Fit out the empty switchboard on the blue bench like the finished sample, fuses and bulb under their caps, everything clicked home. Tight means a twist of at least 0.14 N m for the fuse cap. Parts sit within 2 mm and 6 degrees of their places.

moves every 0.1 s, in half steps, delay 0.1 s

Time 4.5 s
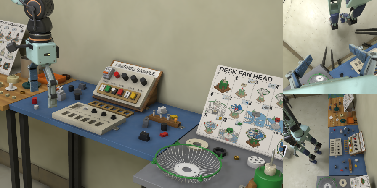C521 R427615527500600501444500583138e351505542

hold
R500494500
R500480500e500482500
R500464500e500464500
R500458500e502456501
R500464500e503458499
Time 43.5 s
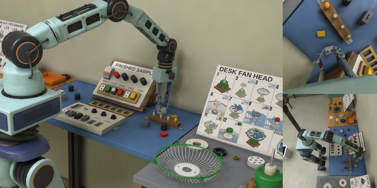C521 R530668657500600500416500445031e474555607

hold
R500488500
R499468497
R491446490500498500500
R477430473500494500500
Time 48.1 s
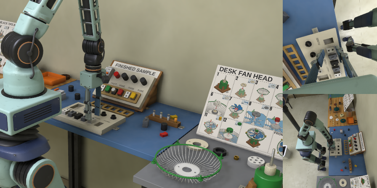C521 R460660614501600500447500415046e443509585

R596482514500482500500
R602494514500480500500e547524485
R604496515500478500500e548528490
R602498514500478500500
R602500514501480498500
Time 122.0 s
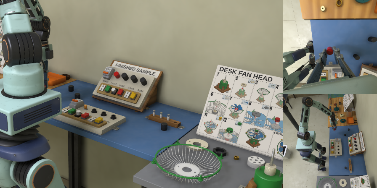C521 R398652664499600501531499595024e379516610

R600498462
R600500462
R599500459
R599500461e546496504
R600504462
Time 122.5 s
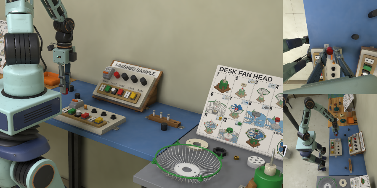C521 R426652654499600501531499595024e395513610

R599512461
R583522467
R554532479
R528528490
R512514496
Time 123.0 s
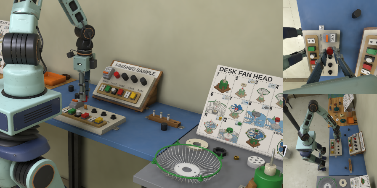C521 R444658646499600501531500595024e407515615

hold
hold
hold
hold
R498506499
R498512499
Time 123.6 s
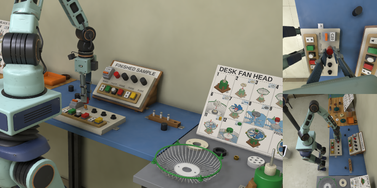C521 R445658647500600501531499595024e407516615

R500518500
R500518500
R500520500
R500518500
R500516500
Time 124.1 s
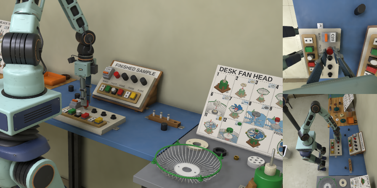C521 R444663646500600501531499595024e409519618

R500514500
R499516502
R500516500
R500516500
R500520500
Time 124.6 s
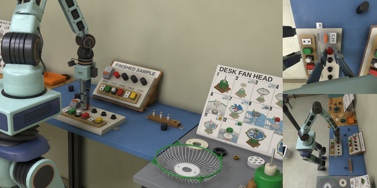C521 R444666647500600501531499595024e410520620

hold
hold
R500508500
R500498500
R500496500
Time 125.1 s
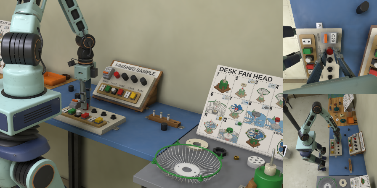C521 R444666647500600501531499595024e410520619

R500494500
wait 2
R500494500500500500510
hold
R500496500
hold
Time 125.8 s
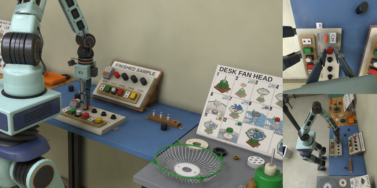C521 R444665647500600501531499595034e410519619

R500492500
R500476500
R514466497
R545464491
R573472487
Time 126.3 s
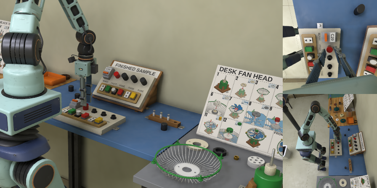C521 R447659646500600501531499595034e410516615

R589484483
R596492482
R599496481
R601498481
R601498481
